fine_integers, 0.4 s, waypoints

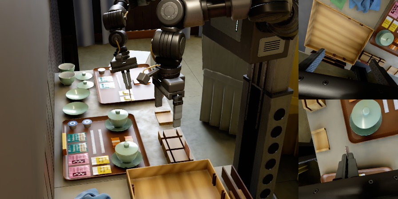R 468 -196 132, -6 36 -93, 97 -20 -14, 3. L 564 387 345, 0 0 -100, 0 -100 0, 110. Base. Camera 1005 1289 949, -34 -80 -49, -92 39 0
46793,-19642,13212,-21894,-17464,-2620,273,56372,38665,34507,31408,-4,2,11000,0,0,0

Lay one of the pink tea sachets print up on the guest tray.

47483,-36471,11820,-21627,-17075,-1992,418,56373,38652,34509,31414,-12,13,11000,-2,-1,0
